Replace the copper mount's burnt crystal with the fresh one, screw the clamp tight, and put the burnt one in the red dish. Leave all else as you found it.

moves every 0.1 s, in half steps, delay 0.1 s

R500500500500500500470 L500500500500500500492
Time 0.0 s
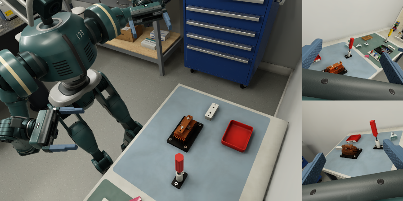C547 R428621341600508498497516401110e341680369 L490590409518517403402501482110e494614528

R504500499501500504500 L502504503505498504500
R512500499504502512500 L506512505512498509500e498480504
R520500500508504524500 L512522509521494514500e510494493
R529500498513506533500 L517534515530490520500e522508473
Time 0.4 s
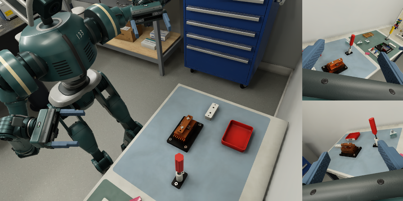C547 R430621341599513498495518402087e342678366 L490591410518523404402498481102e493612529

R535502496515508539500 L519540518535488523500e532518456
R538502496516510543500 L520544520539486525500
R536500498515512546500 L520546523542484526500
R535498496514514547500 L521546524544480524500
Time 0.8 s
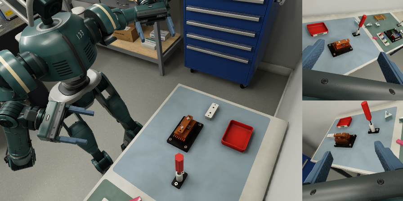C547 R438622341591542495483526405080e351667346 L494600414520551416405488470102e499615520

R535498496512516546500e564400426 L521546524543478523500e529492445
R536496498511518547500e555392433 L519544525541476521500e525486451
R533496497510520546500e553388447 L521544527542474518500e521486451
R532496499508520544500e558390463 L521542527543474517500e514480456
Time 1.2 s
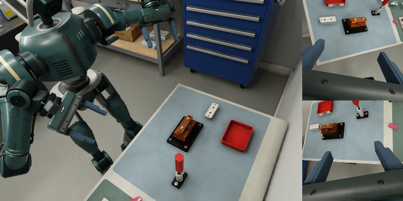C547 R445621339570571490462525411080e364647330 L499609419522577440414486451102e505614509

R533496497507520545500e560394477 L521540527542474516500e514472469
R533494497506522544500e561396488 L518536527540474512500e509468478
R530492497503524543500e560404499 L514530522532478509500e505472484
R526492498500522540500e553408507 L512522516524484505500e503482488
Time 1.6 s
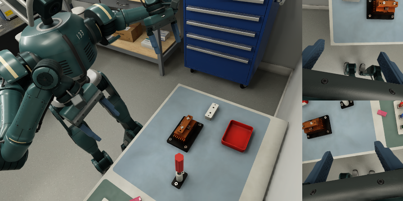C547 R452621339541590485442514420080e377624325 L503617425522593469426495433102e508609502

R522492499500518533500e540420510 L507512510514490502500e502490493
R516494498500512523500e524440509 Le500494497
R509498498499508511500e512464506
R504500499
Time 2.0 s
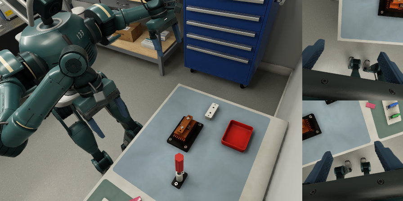C547 R456620338519597482431500428080e386607326 L504619426522595479430500428102e508606500

R502500499500500500500
hold
hold
B503500501
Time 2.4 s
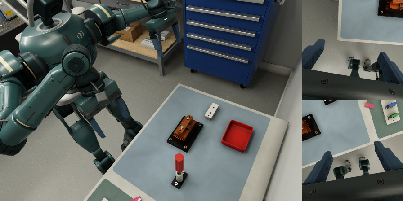C547 R456620338518597482430500428080e386606327 L504619426522595479430500428102e508606500

B513501504
B527502509
B542504514
B553505518
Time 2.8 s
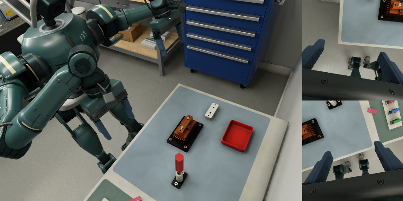C547 R463619335519597482432500427080e392606323 L510619424523595479431500427102e512606498

B559505520
R501500502 B562505521
B561505521
B557505519
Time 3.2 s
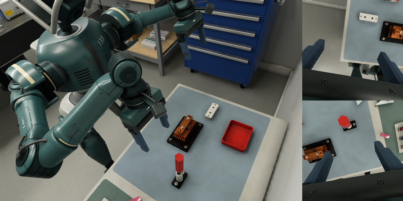C547 R490620324520597483436500423080e418606309 L531619415524595480436500423102e527606490

R500500500 B549504516
B538503513
B524502509
B510501504
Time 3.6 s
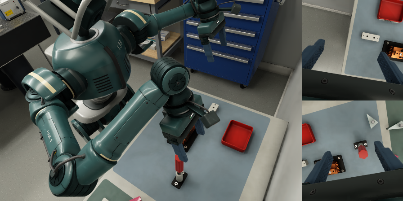C547 R511620316520597484440500420080e441606297 L548619409525595482439500420102e542606484

hold
hold
hold
hold
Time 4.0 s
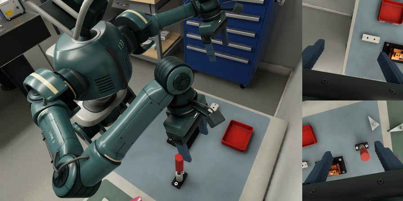C547 R512619316521597484440500420080e444606296 L548619410525595482440500420102e543606483

hold
hold
R493508500504504502465
R486518501508510507500
R476530501514516512500
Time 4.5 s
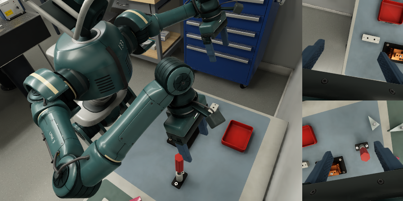C547 R511620316520597485439500421074e444606296 L548619410525595482440500420102e543606483

R470538503518520517500e481502489
R465544504520522520500e475496487 Le500498503
R464550505519524521500e471490485
R470566503516520518500e468492484
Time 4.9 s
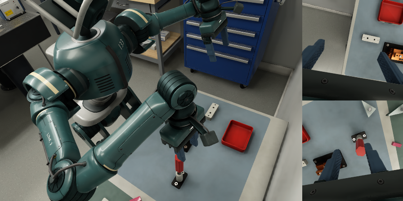C547 R506628317508600495429502430045e440607294 L548619410525595482440500420102e543606484

R480580503511512511500e468496484
R487590503505506506500e473502488
R494586505
R497570502
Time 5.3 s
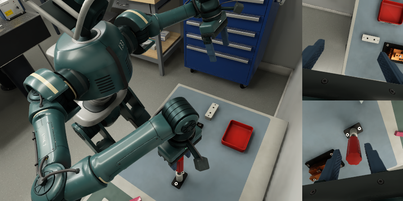C547 R501644317498600503422500438045e434606291 L548619409525595481440500420102e543606483

R500550500
R500536500
R501526502
R500514500
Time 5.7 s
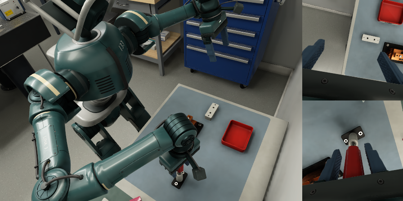C547 R500656318498600503422500438045e433611290 L548619409525595482440500420102e544606483

hold
hold
R500506500
R500504500501500502460
R500502500501500502460
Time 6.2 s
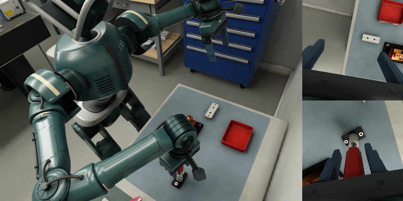C547 R501656318498600503422500438045e432611290 L548619410525595482440500420102e543606483

R500502500500500500460
R500502500500500500467
hold
hold
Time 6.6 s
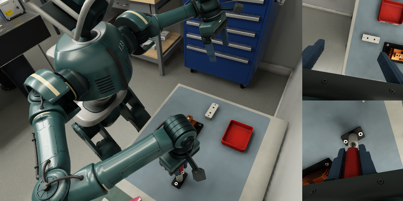C547 R500656318498600503422500438024e432611290 L548619410525595482440500420102e544606483

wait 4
R501500502
R501486502
R501466502
R502446499500502500500
R502432499e501458502
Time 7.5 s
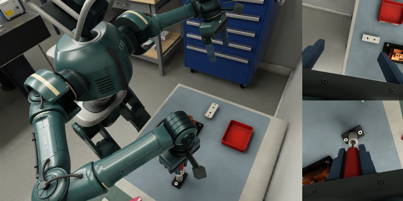C547 R500652318498600503422500438024e433610290 L548619410525595482440500420102e544606483

R502418499499504498500e501436504
R502410503496504498500e499420508
R508416524496506498500e511426517
R515432549496508498500e522430526
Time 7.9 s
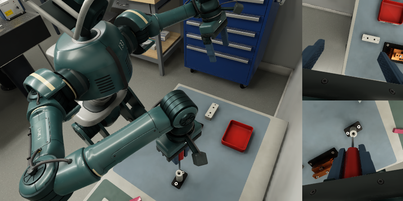C547 R501635318499600501420500440024e433598291 L548619410525595482440500420102e543606483

R520462575497508500500e537450532
R525486592499508498500e548470536
R527500601500508500500
R528502602500508500500
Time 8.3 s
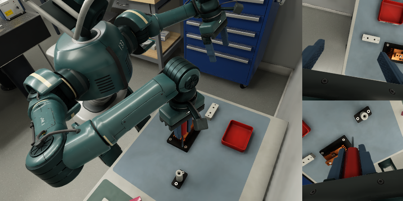C547 R506628335500600500416500445024e441587298 L548619410525595482440500420102e543606483

R528502602502508499500
R527502601502508499500
R523500593500506500500
R522502584500506500500
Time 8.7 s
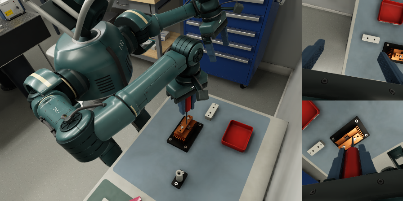C547 R511628356499600500413500450024e453584308 L548619409525595482440500420102e543606483

R516506561
R508510534502504499500
R504508512
hold
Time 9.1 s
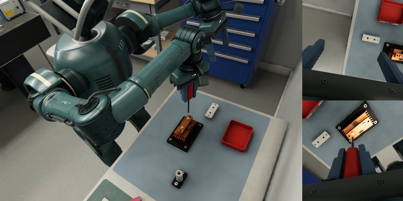C547 R514629367500600501412500453024e460584316 L548619410525595482440500420102e543606483

hold
hold
R500502500499512498500
R500506500499526498500
R497512500500544500500
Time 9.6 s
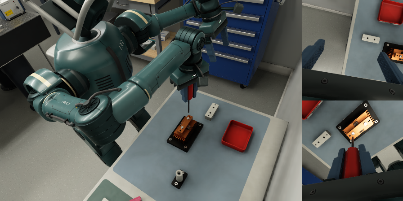C547 R514630367500600500410500456024e461584316 L548619410525595482440500420102e543606483

R497516500500560500500
R498518501500572500500
R498520501499578498500
R498520501499576498500
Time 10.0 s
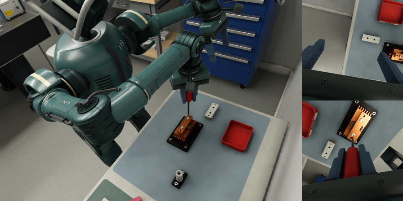C547 R514633367500600500400500495024e460583316 L548619410525595482440500420102e543606483

R497518500500570500500
R498516501500556500500
R500516500500542500500
R500516500500522500500
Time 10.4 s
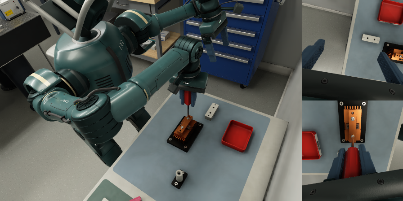C547 R514637368500600500410500543024e460582316 L548619410525595482440500420102e543606483

R500516500500502500500
R500510500500464500500
R500508500500436503500
R502506499500448503500
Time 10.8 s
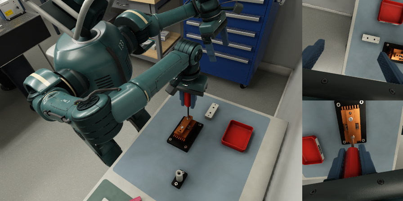C547 R514639368500600500410500543024e460583316 L548619410525595481440500420102e543606483

hold
R499504498500494500500
hold
R500504500
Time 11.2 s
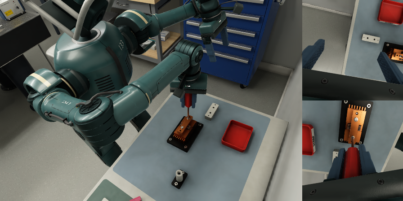C547 R514639368500600500403500524024e460584316 L548619410525595482440500420102e543606483

hold
R500504500498492501500
R500506500498488501500
R500508500498486501500
R500508500498480501500
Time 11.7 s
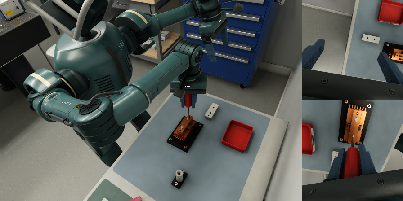C547 R514639368500600500402500521024e460584316 L548619410525595482440500420102e543606483

R500508500498462501500
R500508500498440501500
R500508500498430501500
R500508500498428501500
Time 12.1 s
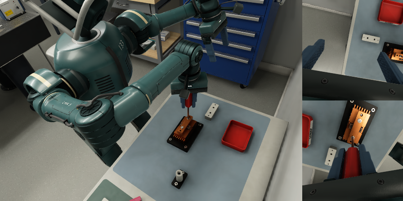C547 R514639368500600500400500498024e461586315 L548619410525595482440500420102e543606483

R502508499500428503500
R502508499500434503500
R500508500501460502500
R500508500500484500500
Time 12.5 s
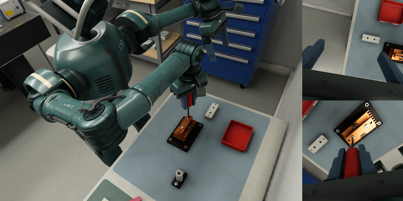C547 R514639368500600500413500451024e461588315 L548619410525595482440500420102e543606483

hold
hold
R500506500501454502500
R500506500501406502500
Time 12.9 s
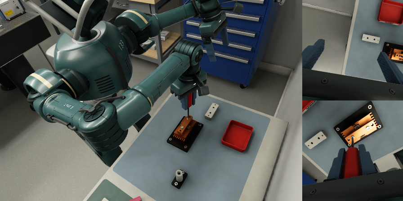C547 R514639368500600500417500445024e461588315 L548619410525595482440500420102e543606483

R501504502501386502500
R501504502500386503500
R501504502500386503500
R500504500501388502500
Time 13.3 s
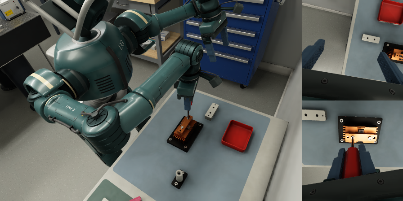C547 R514639368500600500474500403024e462591315 L548619410525595482440500420102e543606483

R500502500501390502500
R500502500501390502500
R500502500501390502500
R498502501501390502500
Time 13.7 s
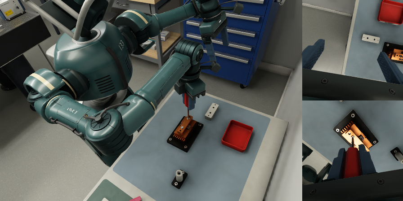C547 R514639368500600500551500414024e463594315 L548619410525595482440500420102e543606483

R498502501501390502500
R498502501501392502500
R500502500501390502500
R500502500501390502500
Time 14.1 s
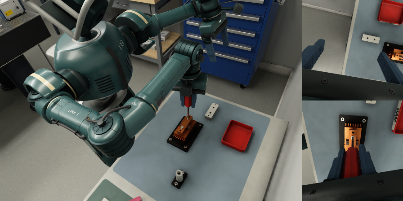C547 R514639368500600500597500475024e463597315 L548619410525595482440500420102e543606483

R500502500501390502500
R500502500501392502500
R500502500501390502500e496490498
R500502500501390502500e497484500
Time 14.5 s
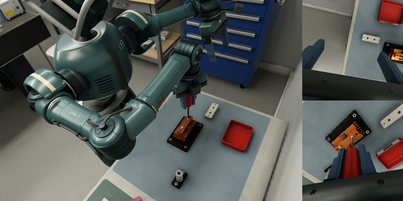C547 R514639368500600500586500551024e464599315 L548619410525595482440500420102e543606483

R500502500501390502500
R500502500501392502500
R500502500501392502500
R500502500501392502500
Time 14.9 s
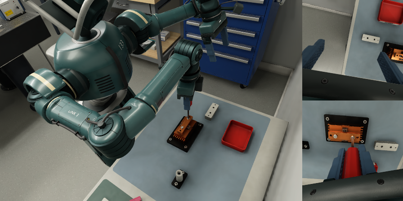C547 R514639368500600500523500597024e464597315 L548619410525595482440500420102e543606483

R500502500501392502500
R500502500501402502500
R500496500501452502500
R500490500500510500500
